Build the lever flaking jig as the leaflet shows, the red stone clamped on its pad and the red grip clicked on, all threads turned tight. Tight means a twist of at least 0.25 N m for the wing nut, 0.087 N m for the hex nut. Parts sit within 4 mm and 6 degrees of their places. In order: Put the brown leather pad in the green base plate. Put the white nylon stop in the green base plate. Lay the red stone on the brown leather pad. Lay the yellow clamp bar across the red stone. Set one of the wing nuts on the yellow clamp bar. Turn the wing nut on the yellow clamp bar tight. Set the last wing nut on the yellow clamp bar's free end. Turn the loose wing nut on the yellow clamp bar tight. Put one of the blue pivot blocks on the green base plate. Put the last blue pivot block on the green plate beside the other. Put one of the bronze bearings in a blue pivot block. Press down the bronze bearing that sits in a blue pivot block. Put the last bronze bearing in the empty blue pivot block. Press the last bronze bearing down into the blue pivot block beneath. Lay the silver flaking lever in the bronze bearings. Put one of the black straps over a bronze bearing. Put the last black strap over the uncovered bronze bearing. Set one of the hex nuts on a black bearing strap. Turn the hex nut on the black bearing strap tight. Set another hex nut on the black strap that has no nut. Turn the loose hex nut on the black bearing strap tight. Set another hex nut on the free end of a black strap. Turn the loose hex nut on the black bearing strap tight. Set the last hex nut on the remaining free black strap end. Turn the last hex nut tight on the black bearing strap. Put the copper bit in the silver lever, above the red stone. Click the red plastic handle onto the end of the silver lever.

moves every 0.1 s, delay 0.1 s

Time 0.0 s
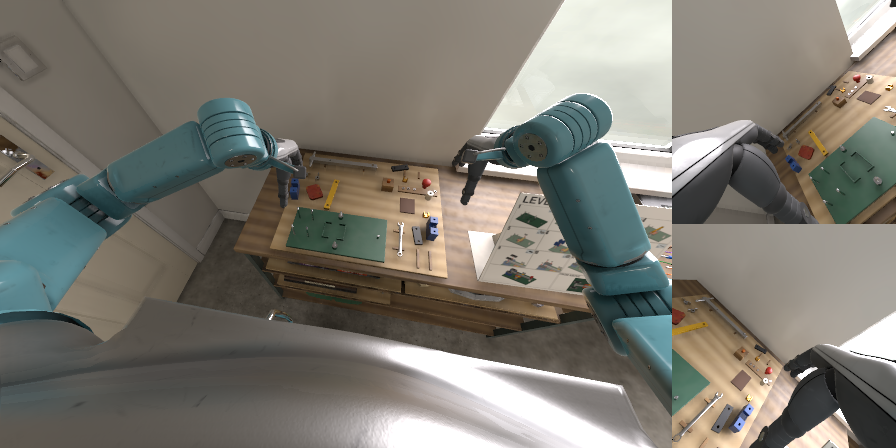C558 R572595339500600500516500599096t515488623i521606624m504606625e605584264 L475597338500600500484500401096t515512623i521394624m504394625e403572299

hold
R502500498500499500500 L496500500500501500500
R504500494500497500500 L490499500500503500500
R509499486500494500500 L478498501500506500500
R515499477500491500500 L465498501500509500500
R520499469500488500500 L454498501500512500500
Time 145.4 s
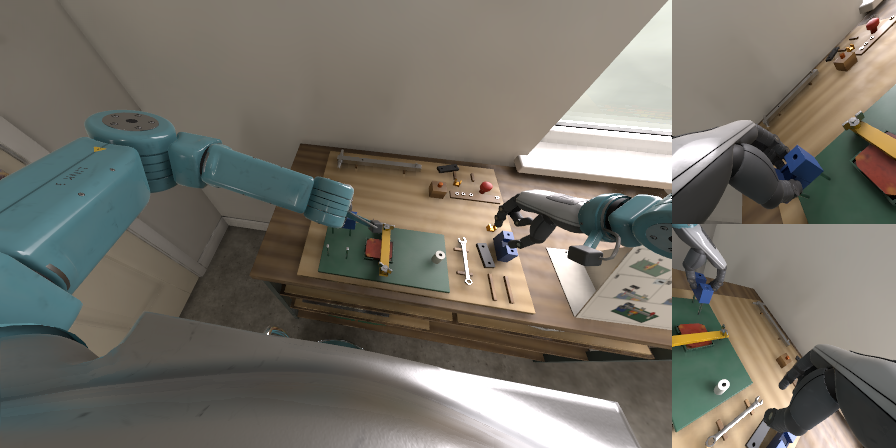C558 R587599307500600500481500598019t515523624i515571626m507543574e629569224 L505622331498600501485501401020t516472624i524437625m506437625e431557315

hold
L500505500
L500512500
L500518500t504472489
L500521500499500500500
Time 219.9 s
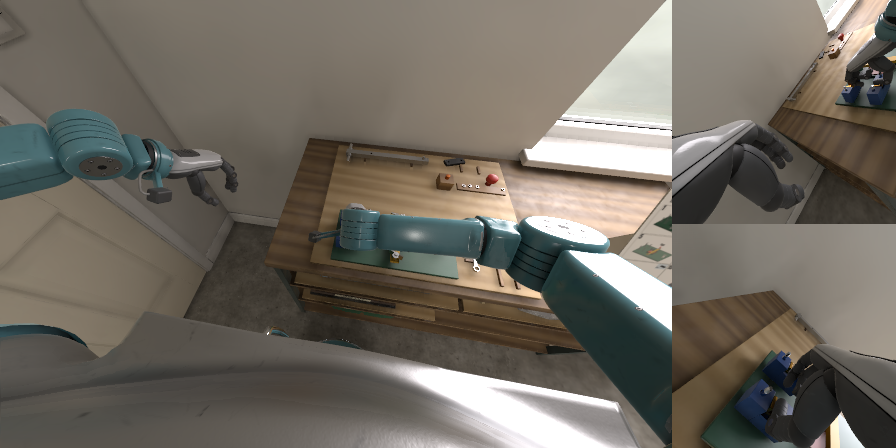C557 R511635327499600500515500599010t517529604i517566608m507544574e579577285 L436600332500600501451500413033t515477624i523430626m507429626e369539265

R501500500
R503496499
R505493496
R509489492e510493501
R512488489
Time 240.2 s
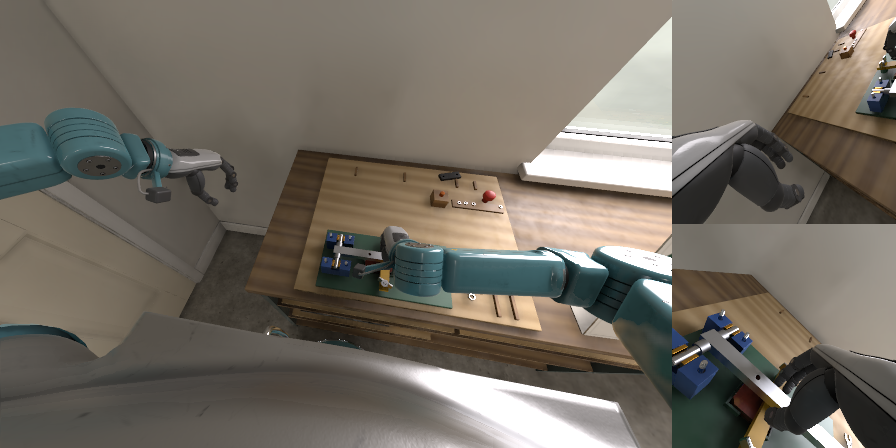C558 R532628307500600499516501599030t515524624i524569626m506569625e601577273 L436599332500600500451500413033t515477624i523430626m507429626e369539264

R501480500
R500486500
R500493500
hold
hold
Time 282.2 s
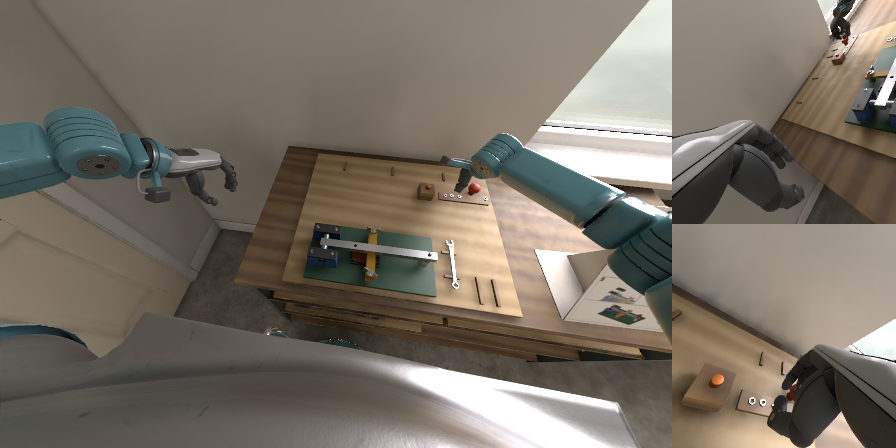C558 R593631365500600500552500585004t518533607i518561608m507543575e605566277 L436599332500600500451500413033t515477624i523430626m507429626e369539264

hold
hold
R500500500
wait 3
R498505501500499500500
R495512503500497500500
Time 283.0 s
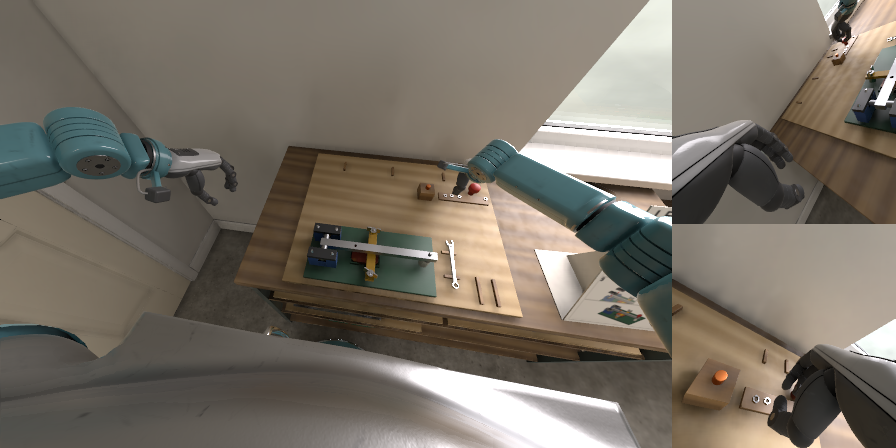C558 R593633365500600500552500585004t518533607i518561608m507543575e605567277 L436599332500600500451500413033t515477624i523430626m507429626e369539264

R493520505500496500500e489505506
R493524505500496500500
R494521503
R497516501500499500500
R500508500
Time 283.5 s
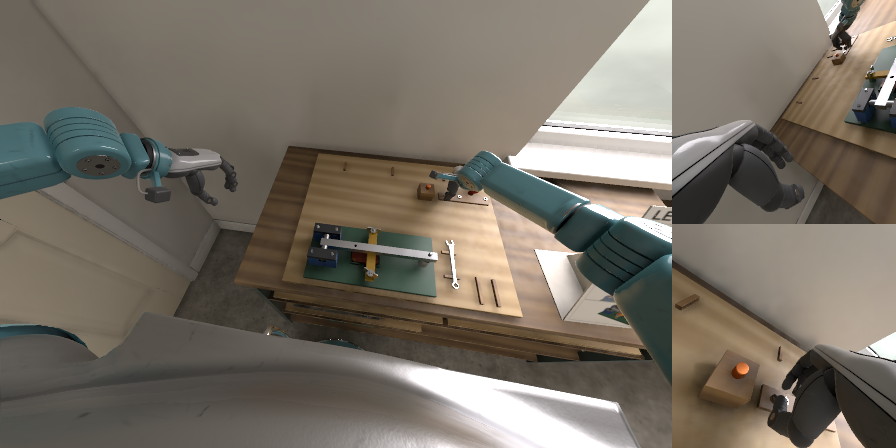C558 R590643367500600500548500588004t518533607i518561608m507543575e598571279 L436599332500600500451500413033t515477624i523430626m507429626e369539264

R501503500
hold
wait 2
R499501500
R499503500
R499505501
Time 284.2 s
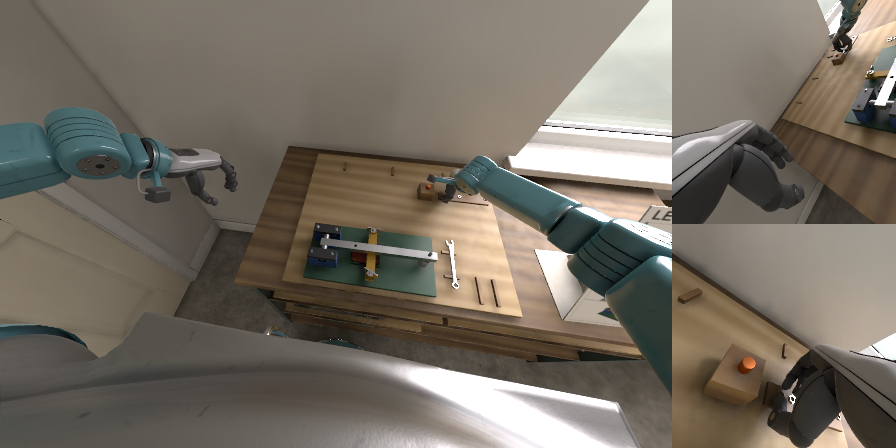C558 R590645367500600500547500588004t518533607i518561608m507543575e598572279 L436599332500600500451500413033t515477624i523430626m507429626e369539264

R500504501
R500500500
hold
hold
hold
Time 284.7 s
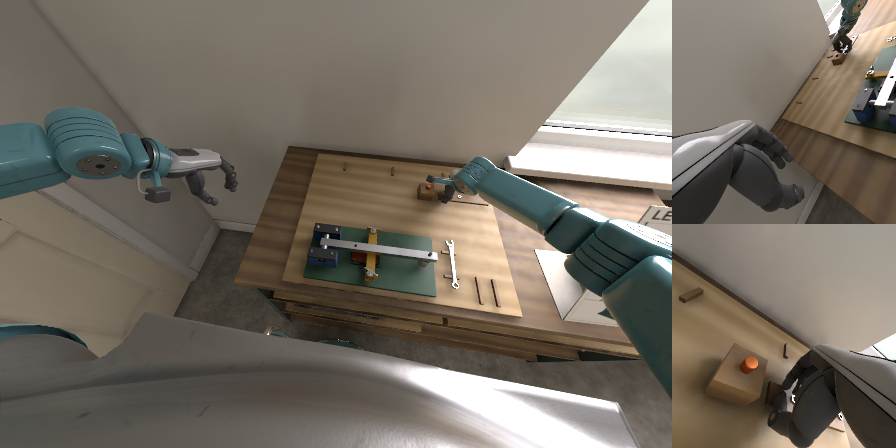C558 R590645367500600500547500588004t517533607i518561607m507543575e597572279 L436599332500600500451500413033t515477624i523430626m507429626e369539264

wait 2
Rt500503500i500498501
Rt500505500i500495500
Ri501495500
Ri501495500
Rt500499499i500499499m500500499
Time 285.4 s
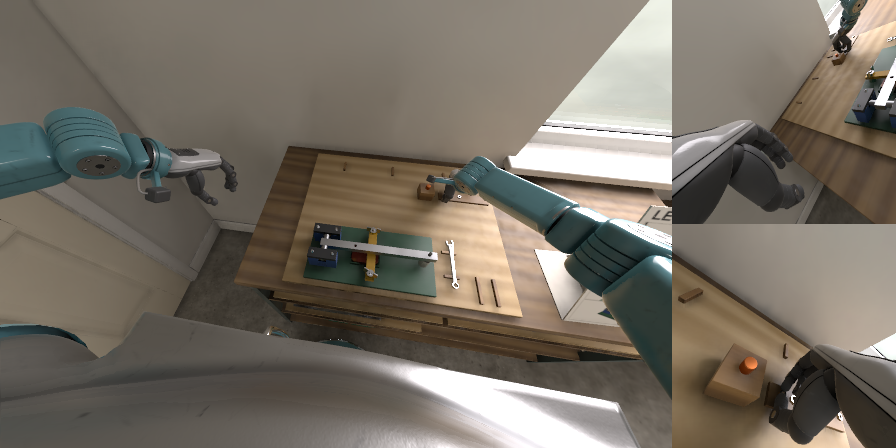C558 R590645367500600500547500588000t517537607i519558609m507543575e597572279 L436599332500600500451500413033t515477624i523430626m507429626e369539264

Rt500501498i500497498m500500497
hold
R500501500t501503498i501497498m500500497
Rm500500497
Rm500500497
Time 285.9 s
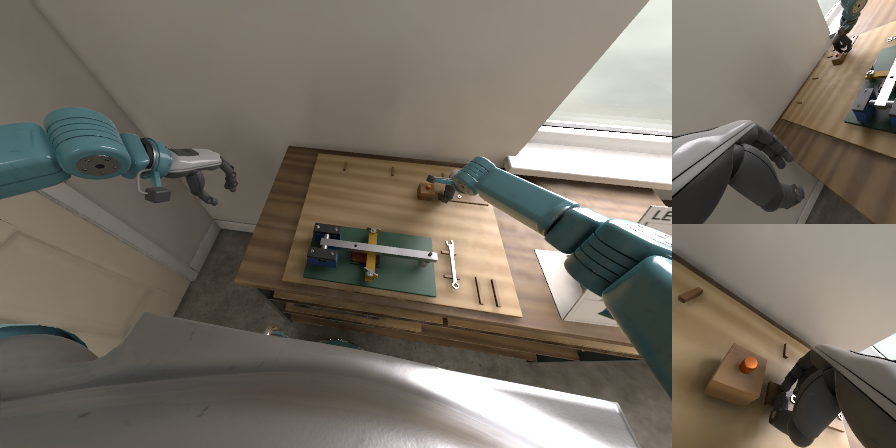C558 R590645367500600500547500588000t518536606i519557607m507543571e597572279 L436599332500600500451500413033t515477624i523430626m507429626e369539264

R500501500t500504499i500496499m500500497
Rt500504498i500495498m500500497
hold
Rt501506497i501494497m500500497
hold
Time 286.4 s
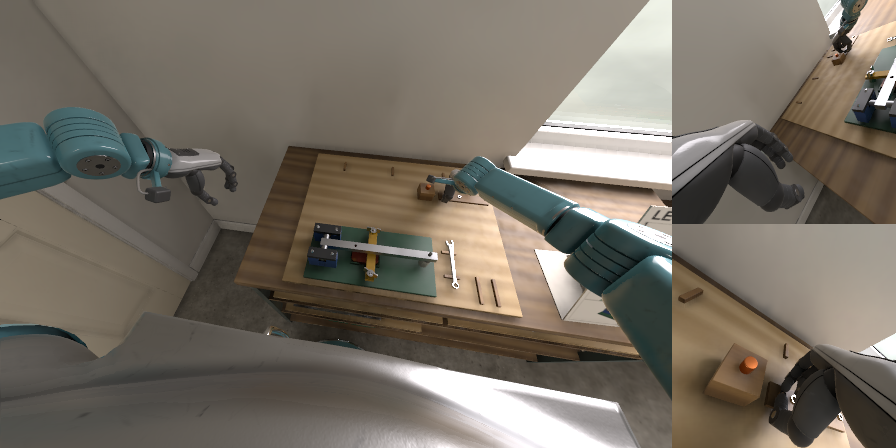C558 R590645367500600500547500588000t518536606i519557608m507544567e597572279 L436599332500600500451500413033t515477624i523430626m507429626e369539264

hold
R500500500m500501498
hold
R500499500
R500497500
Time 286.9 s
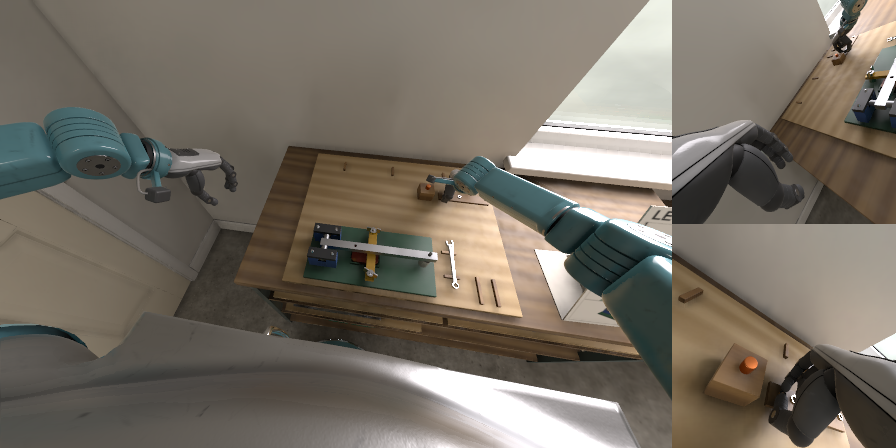C558 R590645367500600500547500588000t518536606i519557608m507545563e597572279 L436599332500600500451500413033t515477624i523430626m507429626e369539264

R500493500
R500488500
R500478500
R499467500
R496457499500499500500
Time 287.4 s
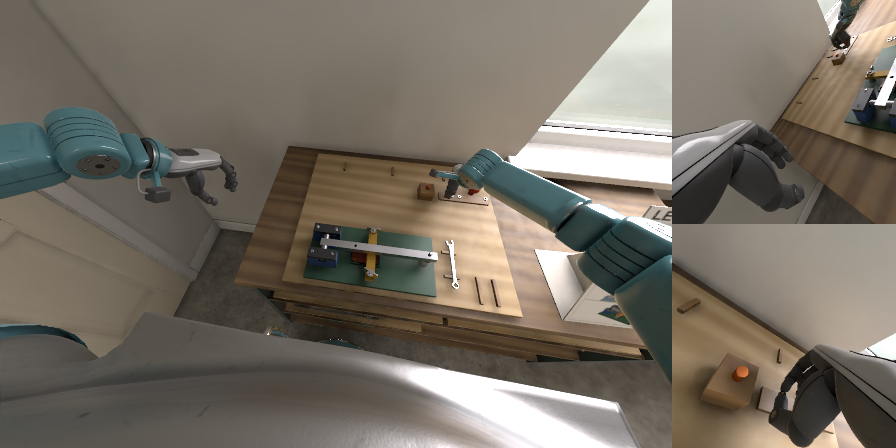C558 R590638367500600500547500588000t518536606i519557608m507545563e600570279 L436599332500600500451500413033t515477624i523430626m507429626e369539264

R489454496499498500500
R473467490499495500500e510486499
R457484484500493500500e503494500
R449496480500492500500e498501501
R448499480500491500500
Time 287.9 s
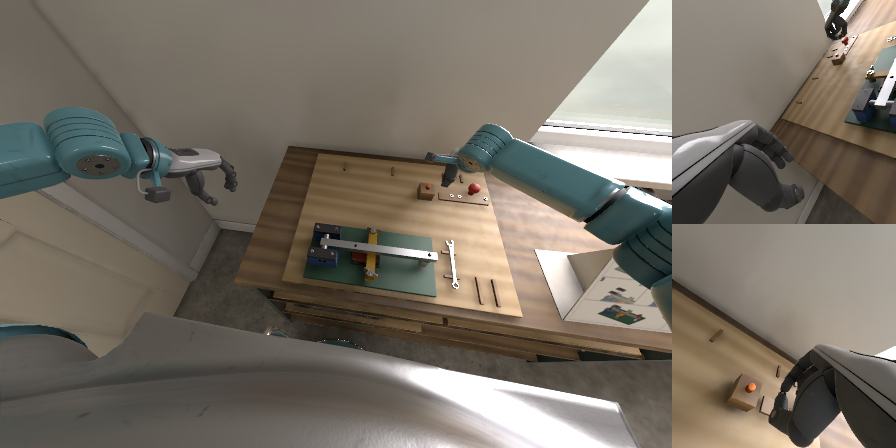C558 R574622361500600500539499592000t518536606i519557608m507545563e605563278 L436599332500600500451500413033t515477624i523430626m507429626e369539264

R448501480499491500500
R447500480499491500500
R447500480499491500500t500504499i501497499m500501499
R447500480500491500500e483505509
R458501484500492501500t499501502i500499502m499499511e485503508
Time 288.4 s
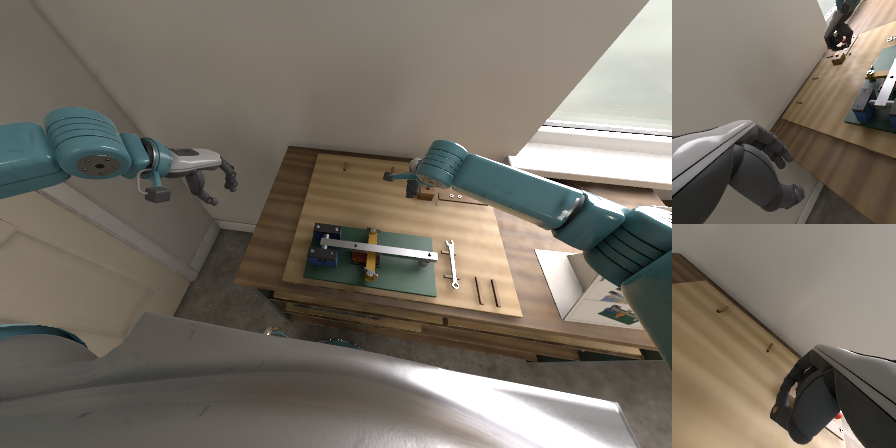C558 R546622350501600500523500597000t518540604i520552606m507545563e598567281 L436599332500600500451500413033t515477624i523430626m507429626e369539264

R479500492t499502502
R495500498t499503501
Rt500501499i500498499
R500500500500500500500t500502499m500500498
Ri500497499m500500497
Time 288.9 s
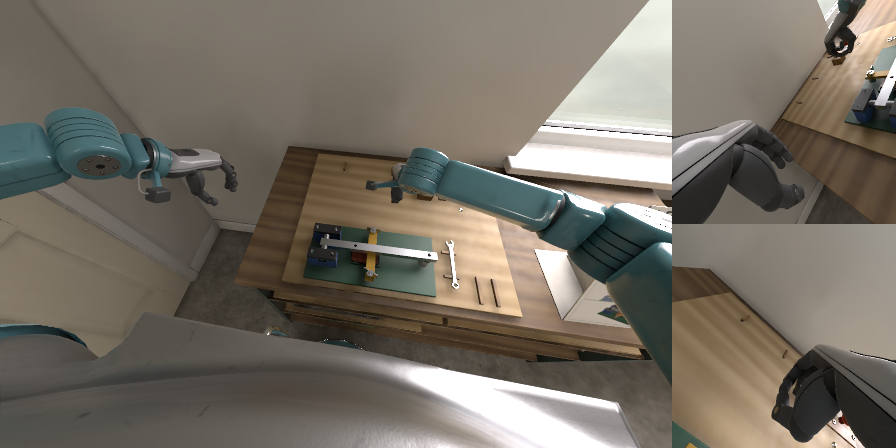C558 R540622348500600500519500598000t517541606i519552608m506544573e596567282 L436599332500600500451500413033t515477624i523430626m507429626e369539264

Ri500497499m500500497
Rt501502499m500500497
R502500500t501501499
R507501501t501498499i500502499m500500501
R514502501t500493500i499509500
R526503502t500490502i499512500m500500502
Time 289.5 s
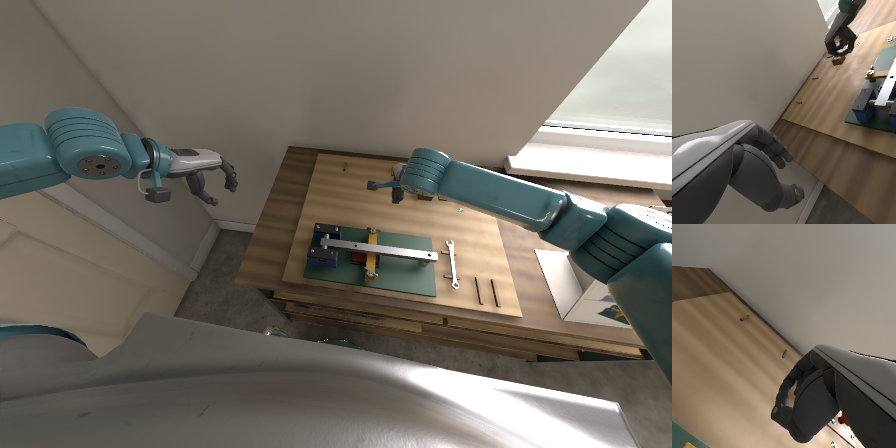C558 R542622348500600500519500598000t518539606i519553608m506544570e598567281 L436599332500600500451500413033t515477624i523430626m507429626e369539264

R536504502t500491502m500500502
R545506502t500495500m500500502
R549507503m500500502e526493481
R551507503m500500502e525491481
R551506503
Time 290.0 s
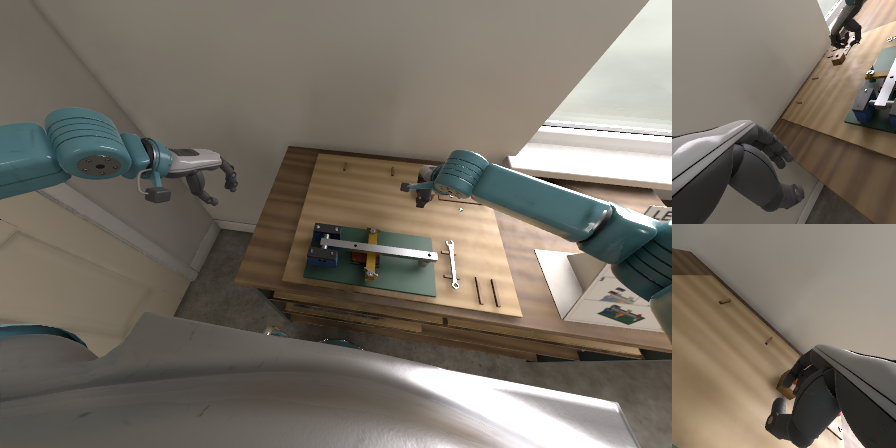C558 R564625350500600500519500598009t518530607i518564608m506544573e611565272 L436599332500600500451500413033t515477624i523430626m507429626e369539264

R551506503
R551506503
R551506503
R549506503
R545505503e509493491
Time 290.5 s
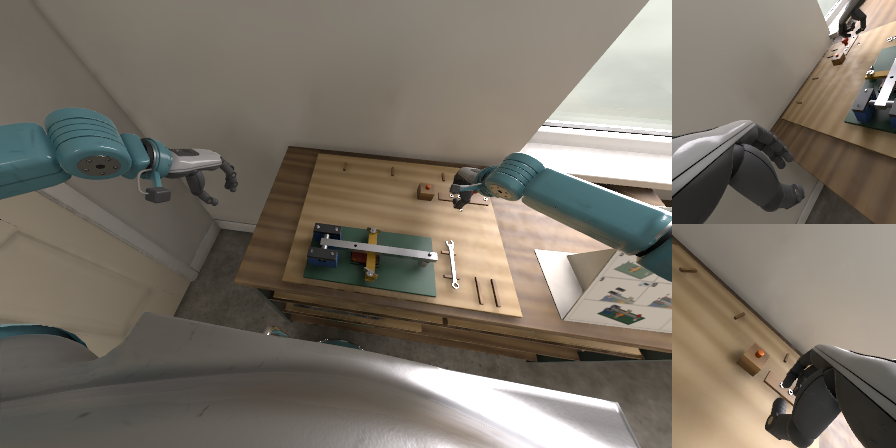C558 R588628351500600500519500598009t518530607i518564608m506543574e618563265 L436599332500600500451500413033t515477624i523430626m507429626e369539264

R538504502
R526502502
R515502501
R506501500
hold
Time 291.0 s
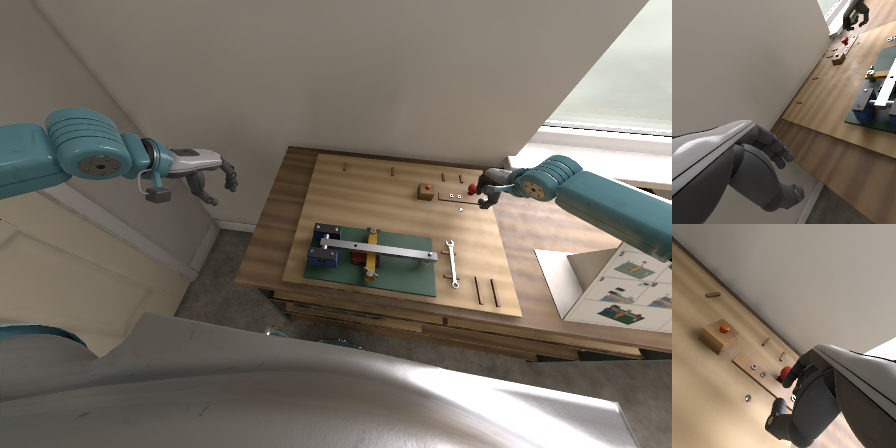C558 R605630352500600500519500598009t518530607i518564608m506543574e621561262 L436599332500600500451500413033t515477624i523430626m507429626e369539264

hold
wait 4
Ri499500501
Rt500496506i498506508
Rt500483515i497520516
Rt499468517i497533515
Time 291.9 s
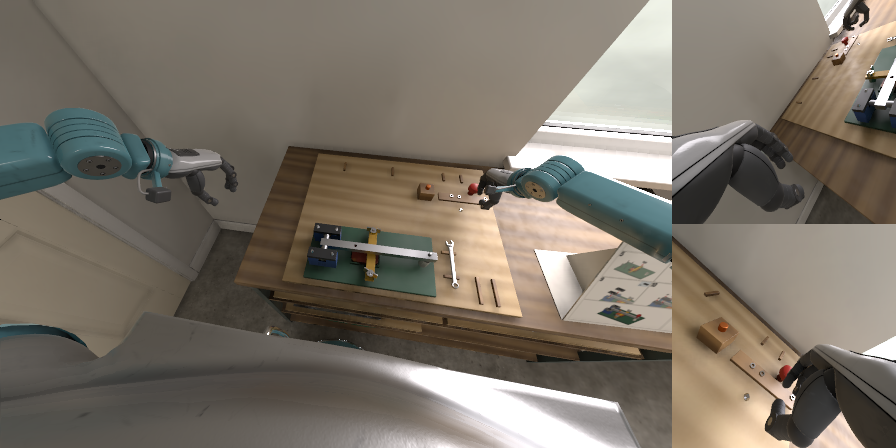C558 R605630352500600500519500598019t518524614i516572618m506544574e621561261 L436599332500600500451500413033t515477624i523430626m507429626e369539264

Rt499467510i500532506
Rt499475502i501519499
Rt498487498i501507498
hold
hold
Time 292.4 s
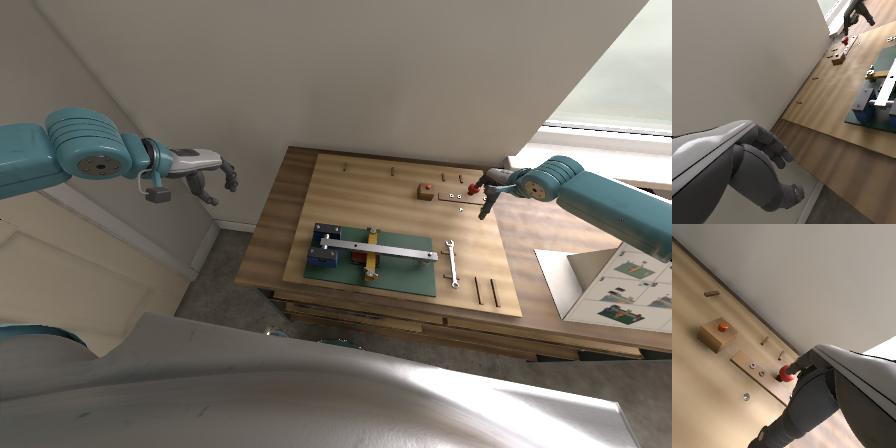C558 R605630352500600500519500598070t516489623i515604624m506544574e621561261 L436599332500600500451500413033t515477624i523430626m507429626e369539264

hold
Rt500502501i500499501
R500498500500501500500t500512501i500493501
R500497500500502500500t500517501i500489501
R499496501500504500500i500486501
R497496501500507500500t500511500i500487500
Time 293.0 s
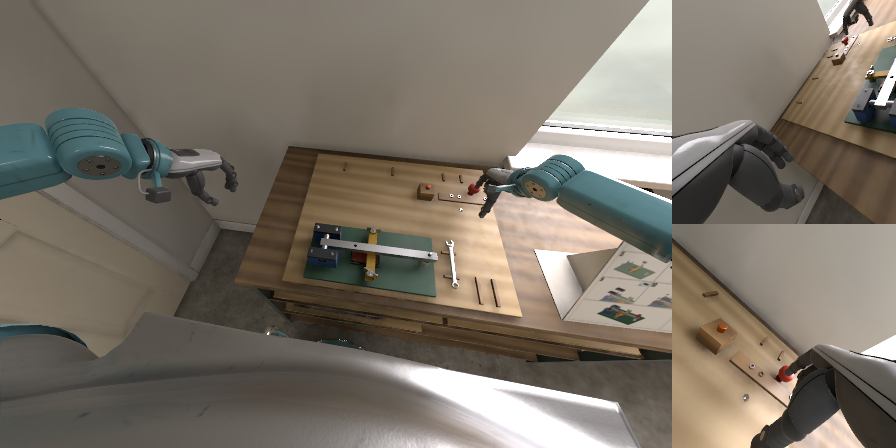C558 R605629352500600500521500598057t515499624i515597625m506544574e621560261 L436599332500600500451500413033t515477624i523430626m507429626e369539264

R496497501500510500500t500512500i500488500
R496498501500512500500t500513500i500489500
R496499501500513500500t500501500i500499500
R495499501500513500500t500503500i500495500m500500499
R494500501500513500500t500499500i500497500m500500501
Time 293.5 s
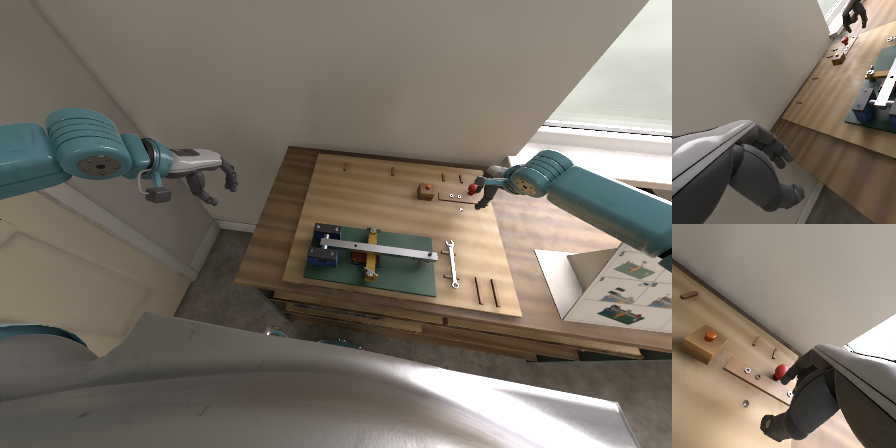C558 R603628353500600500540500591033t515514624i515581626m506544574e619562264 L436599332500600500451500413033t515477624i523430626m507429626e369539264

R495500501500513500500t500503500i500495500m500500501
R495500501500513500500t500504500i500496500
R495501501500513500500t500504500
R495503501500513500500i500496500m500500499e491502510
R496505501500512500500t501507499i501491499m500500497e491502510
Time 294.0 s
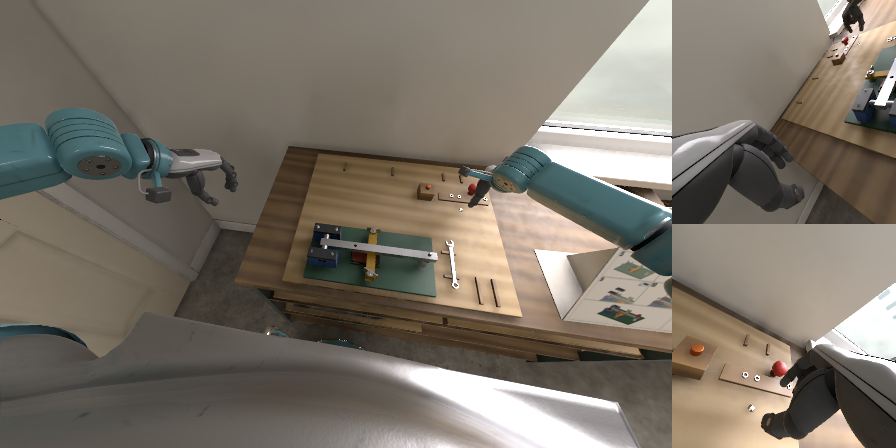C558 R600628353499600500561500579026t515518624i515575626m506543575e615564268 L436599332500600500451500413033t515477624i523430626m507429626e369539264

R497507501500510499500t500501500i500499500m500500499
R497509500500508500500i500503500m500500501
R498510500500505500500i499505500
R499508500500503500500
R499505500
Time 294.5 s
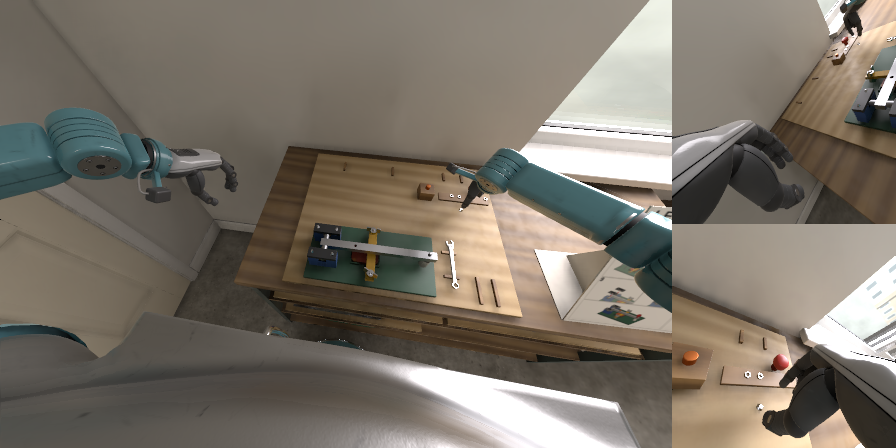C558 R599632354500600500572500570024t515520624i516574625m506543574e611566271 L436599332500600500451500413033t515477624i523430626m507429626e369539264

hold
hold
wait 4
R498504498
R495509495
R493514493
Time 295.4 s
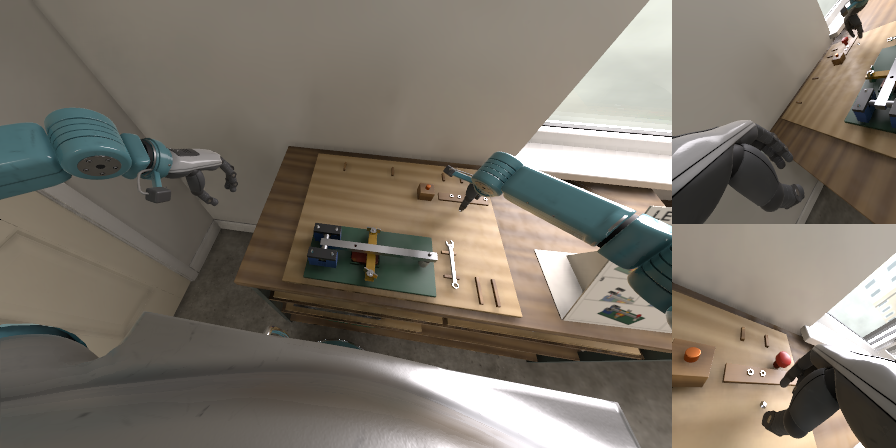C558 R598635353500600500572500569025t515519624i515574625m506543574e611568271 L436599332500600500451500413033t515477624i523430626m507429626e369539264

R493516493
R494516495
R497512498
R498507498
R497503497
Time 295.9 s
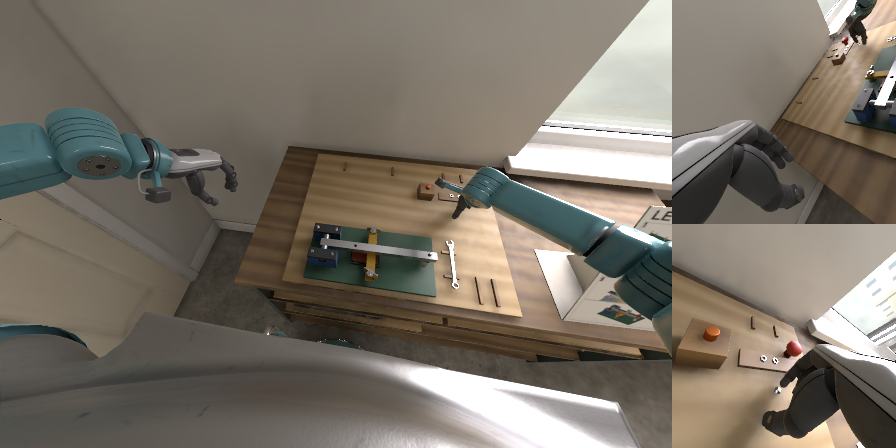C558 R595641350500600500572500569025t515519624i515574625m506543574e609571270 L436599332500600500451500413033t515477624i523430626m507429626e369539264

R496500497
R496500497
R497499497
R497497497
R499493498
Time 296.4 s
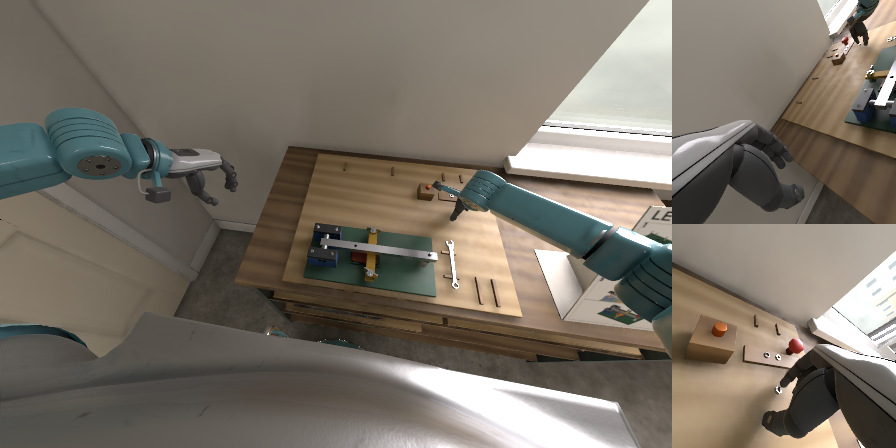C558 R594641349500600500572500569025t515519624i515574625m506543574e610571269 L436599332500600500451500413033t515477624i523430626m507429626e369539264

R502489500
R510486502
R516484503
R515486503e508489499
R512490502
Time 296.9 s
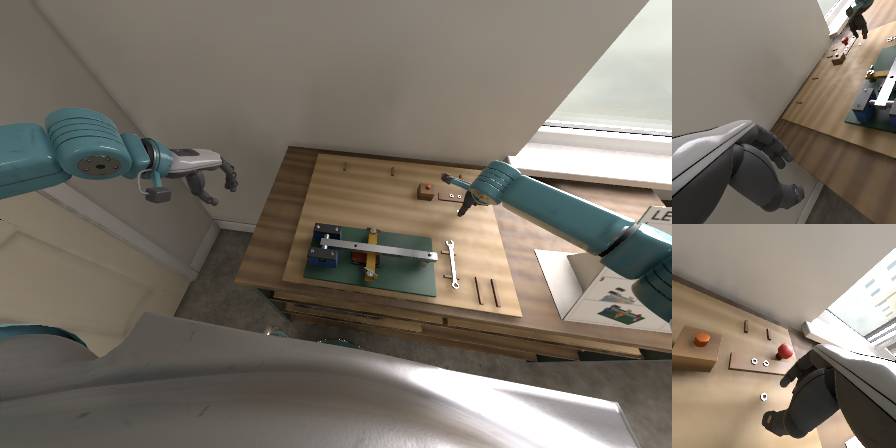C558 R599634350500600500572500569025t515519624i515574625m506543574e613567268 L436599332500600500451500413033t515477624i523430626m507429626e369539264

R506495502
R502498501
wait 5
Rt500499500i500501500
Rt500493501i500507501
Rt500482501i500518501
